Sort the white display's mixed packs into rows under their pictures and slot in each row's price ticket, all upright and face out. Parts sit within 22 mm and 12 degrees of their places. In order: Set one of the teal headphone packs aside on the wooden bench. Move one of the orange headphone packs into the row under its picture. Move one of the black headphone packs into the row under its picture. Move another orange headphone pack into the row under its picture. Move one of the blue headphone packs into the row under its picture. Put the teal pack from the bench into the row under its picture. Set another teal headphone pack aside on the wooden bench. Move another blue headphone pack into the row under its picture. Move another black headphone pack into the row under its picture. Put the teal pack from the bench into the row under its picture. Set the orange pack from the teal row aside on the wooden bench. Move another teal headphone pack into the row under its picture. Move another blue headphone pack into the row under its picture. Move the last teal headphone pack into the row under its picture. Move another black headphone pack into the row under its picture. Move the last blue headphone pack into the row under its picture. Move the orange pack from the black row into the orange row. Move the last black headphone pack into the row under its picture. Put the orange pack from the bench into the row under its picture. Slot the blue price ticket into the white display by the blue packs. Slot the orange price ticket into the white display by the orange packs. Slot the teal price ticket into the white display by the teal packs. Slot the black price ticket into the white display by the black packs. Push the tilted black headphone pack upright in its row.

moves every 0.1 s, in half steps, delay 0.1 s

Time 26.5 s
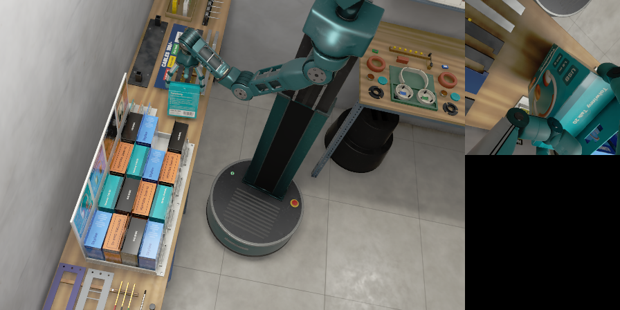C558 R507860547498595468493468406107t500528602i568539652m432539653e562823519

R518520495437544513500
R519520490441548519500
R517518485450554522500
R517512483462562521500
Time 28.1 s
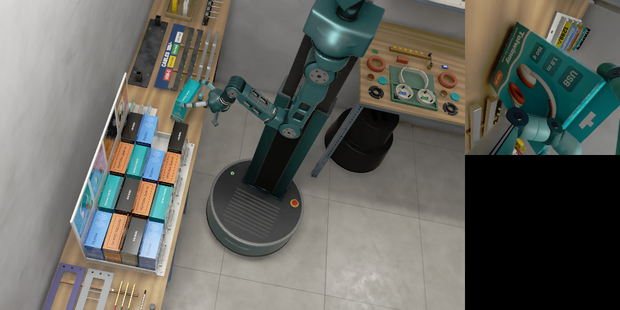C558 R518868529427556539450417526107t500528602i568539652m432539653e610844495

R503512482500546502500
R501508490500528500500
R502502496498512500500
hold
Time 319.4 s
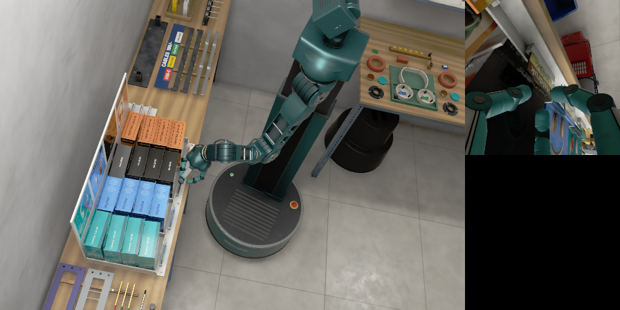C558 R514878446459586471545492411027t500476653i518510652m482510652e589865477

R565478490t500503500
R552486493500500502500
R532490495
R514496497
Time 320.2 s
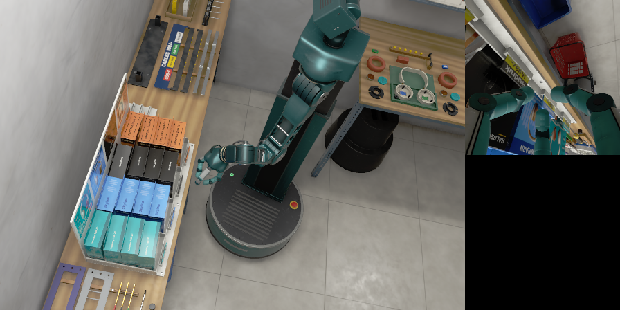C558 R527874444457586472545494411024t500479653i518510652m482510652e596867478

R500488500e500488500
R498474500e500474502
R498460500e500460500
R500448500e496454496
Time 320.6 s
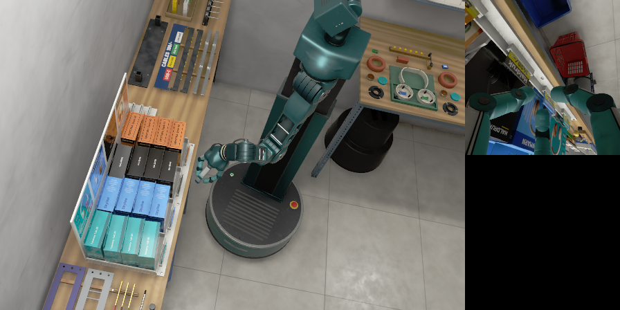C558 R527870444457586472545493411024t500479653i518510652m482510652e596864477

R502446500e496454496
R500454498e498456498
R500458500e500458500
R500456500e500458500
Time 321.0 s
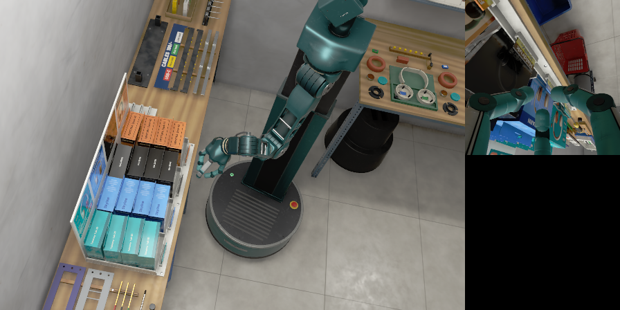C558 R527860444457586472545493411024t500479653i518510652m482510652e595855477

R500458500e502458502
R500458500e502458502
R500462500e504458504
R500470500e509460507
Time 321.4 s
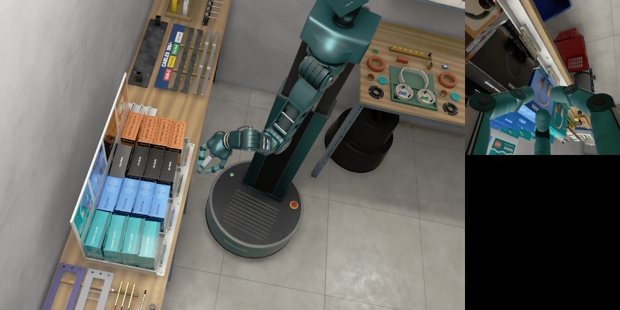C558 R527850444457586472545493411024t500479653i518510652m482510652e595846477

R500486500
hold
hold
hold
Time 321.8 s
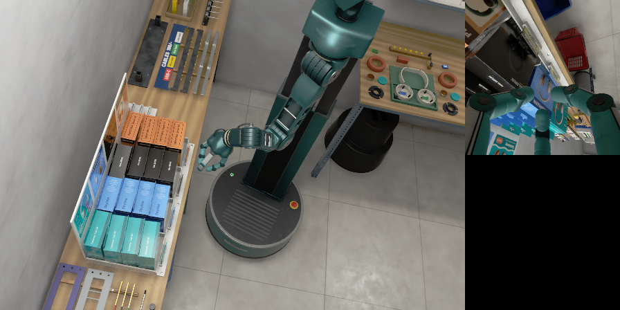C558 R527847444457586472545493411024t500479653i518510652m482510652e596840478

hold
hold
B508500500
B521500500
B532500500
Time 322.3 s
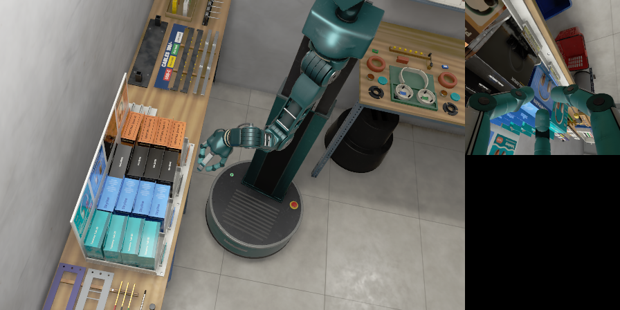C558 R527847443457586472545493411024t500479653i518510652m482510652e595840477

R495504488 B533500500
B523500500
hold
hold
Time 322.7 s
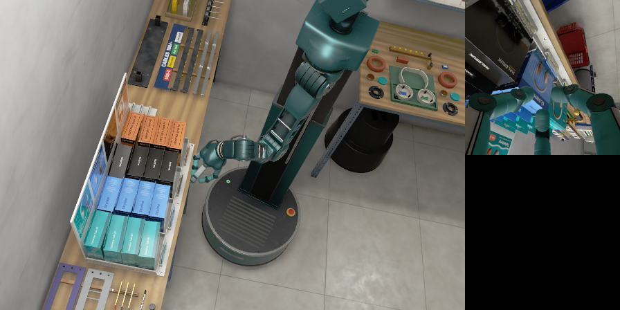C558 R521847432457586472545494411024t500479653i518510652m482510652e590840466

hold
R489494507506490501500 B501500500
R463498491514478503500
R436496486526464504500
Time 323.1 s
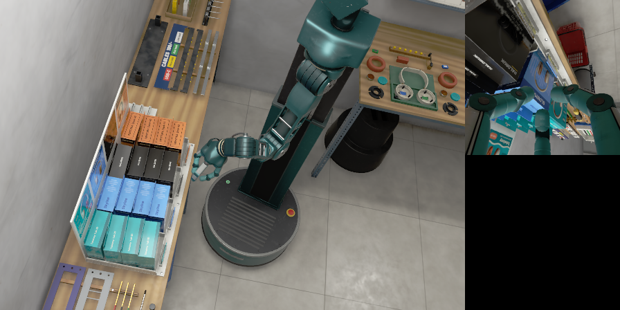C558 R522846433457586472545494411024t500480653i518510652m482510652e589840465

R423490497533454507500
R419480515537452509500
R420474527537454511500
R420472529537460513500
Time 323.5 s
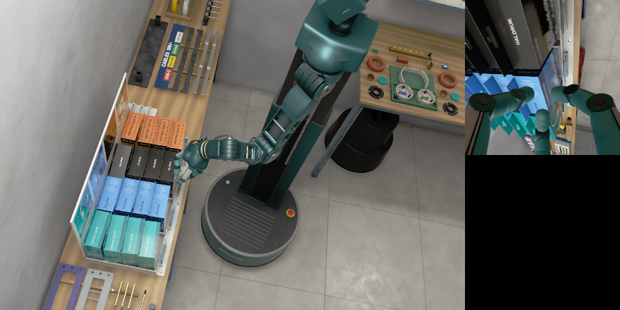C558 R506845431461590480571515431024t500480653i518510652m482510652e582838462

R418472525537464515500
R420472525537468515500
R424470529537470515500
R429466534535474515500
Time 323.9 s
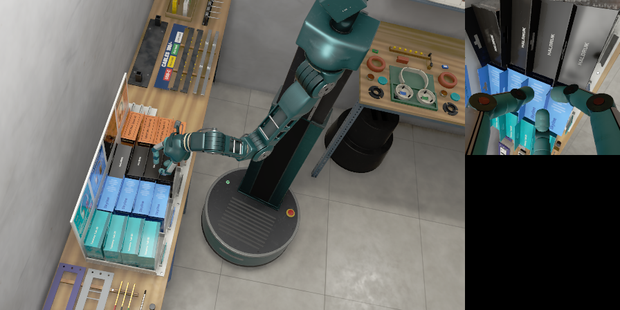C558 R491839437458590491583534456024t500479653i518510652m482510652e573834461

R437466536531478513500
R452472528523484512500
R468480519517490509500
R483490508
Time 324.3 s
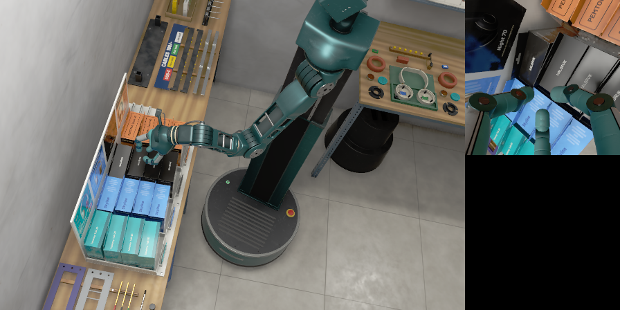C558 R476833444451587505585550482024t500479653i518510652m482510652e567832461

hold
R500500500
hold
hold
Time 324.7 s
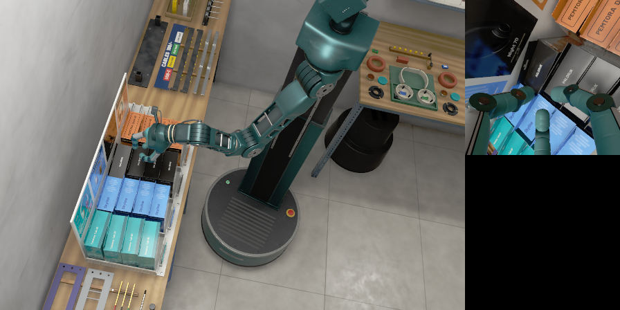C558 R473831446448585508584553487024t500480653i518510652m482510652e566831461

hold
hold
R502500500
hold
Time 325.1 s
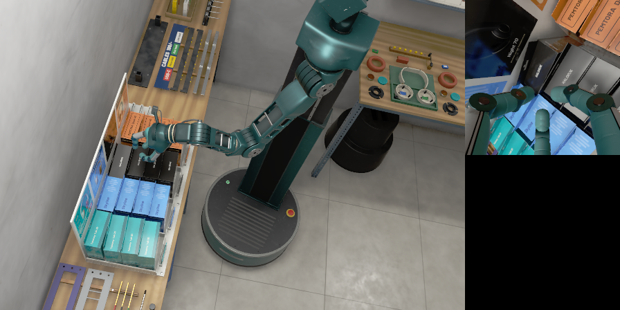C558 R473831446448585508584553487024t500480653i518510652m482510652e566831461

hold
hold
Rt500503500i500500501m500500501
Rt500515500i499500504m500500504
Rt500535495i498499507m503498506
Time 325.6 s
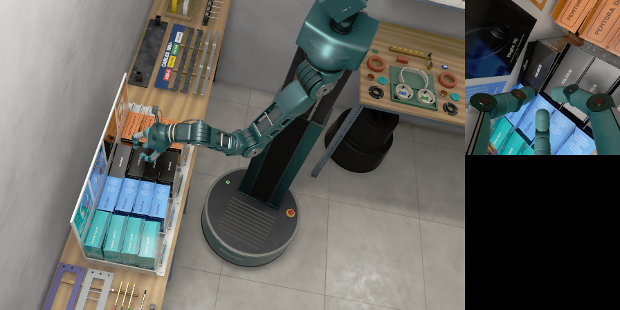C558 R473831446448585508584553487024t500481653i518510653m482510653e566831461

R500500500t500547486i497498507m499501508
Rt500538485i501501506m503498505
Rt500523487i497498502m504498502
hold
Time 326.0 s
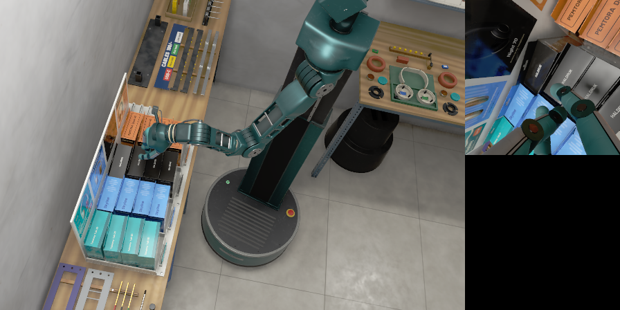C558 R473831446448585508584553487031t500528641i519511662m481511661e566831461

Rt500505496i497498500m502499500
hold
Ri503502500m497502500
Ri503502500m497502500
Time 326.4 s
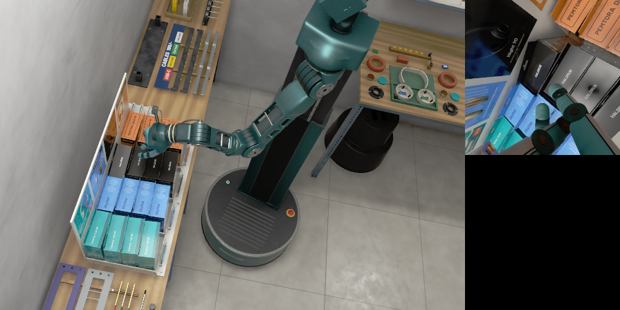C558 R473831446448585508584553487031t500535635i516509662m484509661e566831461

hold
Ri503502500m497502500
Ri503502500m497502500
Ri503502500m497502500
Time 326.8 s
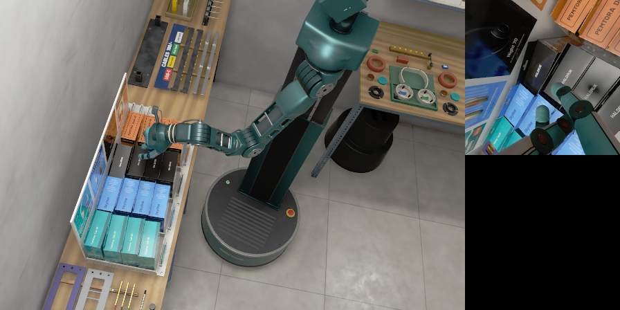C558 R473831446448585508584553487036t500535635i519511662m481511661e566831461

Ri503502500m497502500
Ri503502500m497502500
Ri503502500m497502500
Ri503502500m496502500
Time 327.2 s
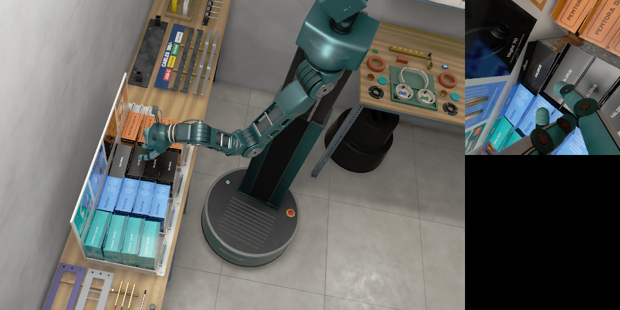C558 R473831446448585508584553487041t500535635i523513662m478513661e566831461

Ri503502500m496502500
Ri503502500m495503500
Ri503502500m495503500
Ri503502500m497502500
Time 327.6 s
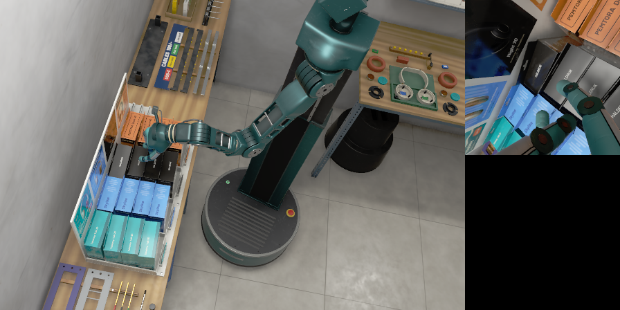C558 R473831446448585508584553487047t500535635i526515662m473516661e566831461

Ri503502500m496502500
Ri503502500m493504500
Ri503502500
Ri504502500m493504500
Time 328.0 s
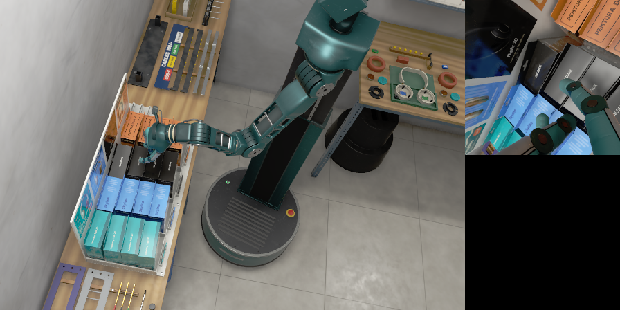C558 R473831446448585508584553487054t500535635i530517662m467519661e566831461

Ri504502500m493504500
Ri504502500m493504500
Ri504502500m493504500
Ri504502500m494504500
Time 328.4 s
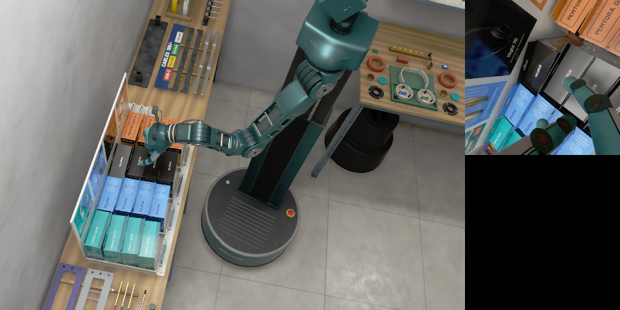C558 R473831446448585508584553487064t500535635i534519662m460523661e566831461

Ri504502499m494503499
Ri504502499m495503499
Ri504503499m495503499
Ri506504500m494503499
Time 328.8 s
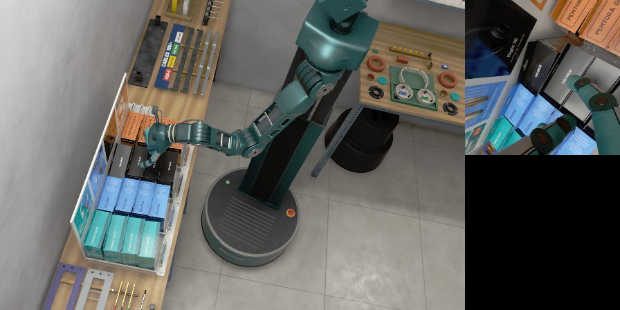C558 R473831446448585508584553487072t500535635i538522661m453527660e566831461

Ri503502499m497502499
Ri507504500m494503499
Ri506504499m494503499
Ri507504499m494504499
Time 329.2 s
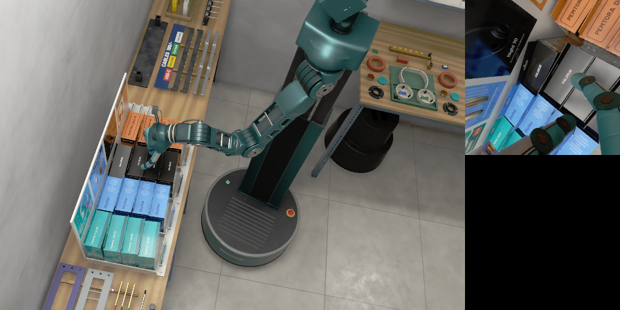C558 R473831446448585508584553487081t500535635i544525661m448530659e566831461

Ri505503499m495503499
Ri506504499m496503498
Ri506504499m496502498
Ri506504499m496502498
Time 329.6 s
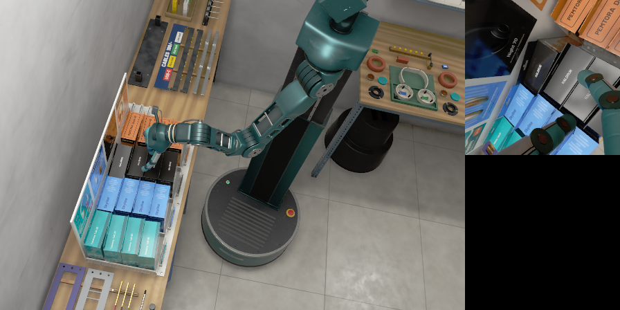C558 R473831446448585508584553487091t500535635i551529660m442534658e566831461

Ri506503499m494503498
Ri505503498m494504498
Ri504503498m494504498
Ri504503498m494503498
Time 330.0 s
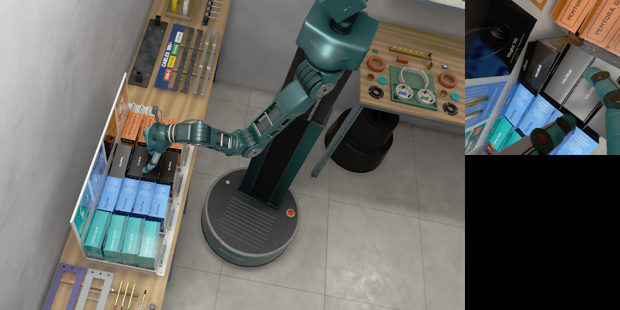C558 R473831446448585508584553487100t500535635i557533658m436537656e566831461

Ri506503498m495503498
R494500501i512507495m495503498
R484498503
R472496504
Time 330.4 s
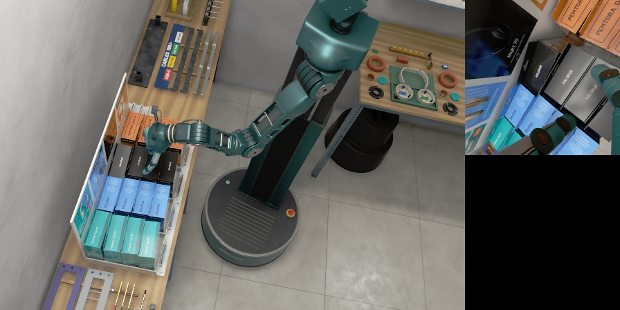C558 R472831446448585508584553487111t500535635i566538655m430540653e566831461

R461496508
R459496508
R466496505
R480496504
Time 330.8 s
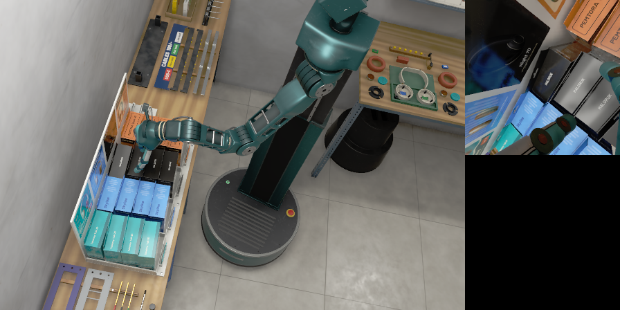C558 R466830448448585508584552487116t500535635i571541652m429541653e561828461

R492498501
hold
hold
Ri504502499m496502498
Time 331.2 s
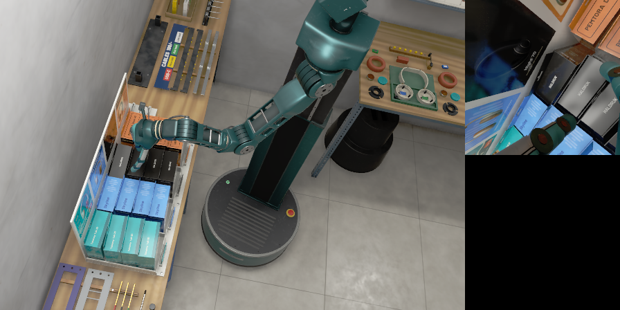C558 R463830448448585508584553487116t500535635i571541652m429541653e559827461

hold
Rm497502499
hold
hold
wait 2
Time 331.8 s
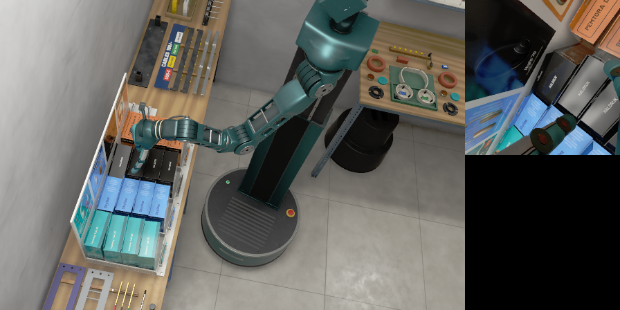C558 R463830448448585508584553487122t500535635i574543651m425543652e559827461

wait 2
R482500502506500499500
R462500501512500499500
R438500500520502498500
R422508499528502498500
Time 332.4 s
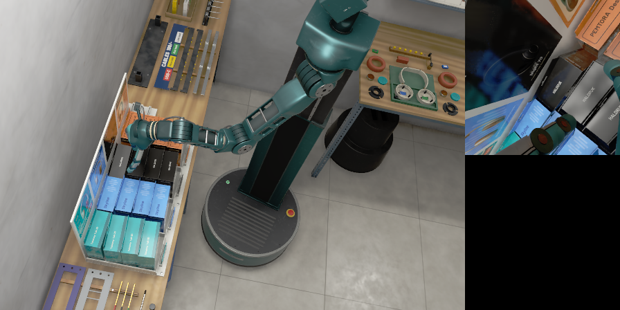C558 R458830448449585513584553490122t500535635i575543651m425543652e556825460

R431526496532502497500
R453544494530502497500
R477546494524502498500
R493536495516502499500
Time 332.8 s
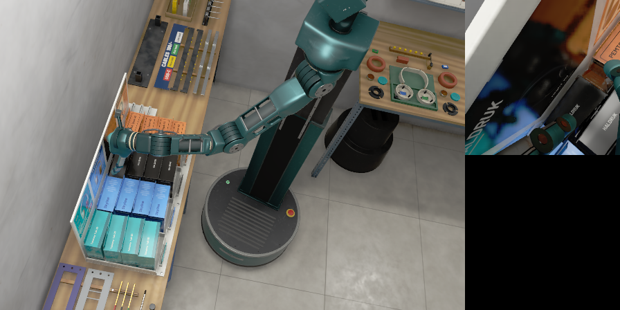C558 R446835448451582530586552498122t500535635i575543651m425543652e548816455

R500522498508500501500
R500508500
R500502502500500500500
hold
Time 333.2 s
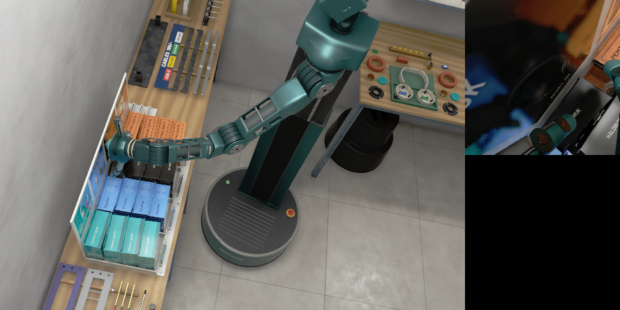C558 R445840448451579537586552502122t500535635i575543651m425543652e547815454

R500502500
R502510504
R507520507
R509530511
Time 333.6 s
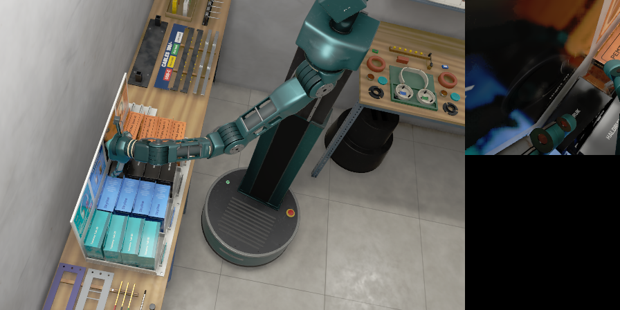C558 R445841448452580537586551502122t500535635i575543651m425543652e547815454

R507534511498502500500
R505528510
R505524508m499501499
R502520504m497502498
